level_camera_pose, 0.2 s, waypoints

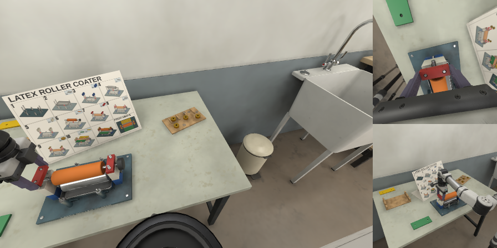R -469 446 216, 0 100 1, -26 -1 97, 67. Base. Head -15 45. Camera 579, 0 71 71, 100 0 0
R383611304500600501474499597067 B500500500 E500500

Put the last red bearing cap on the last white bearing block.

R383613304500600501474499597055
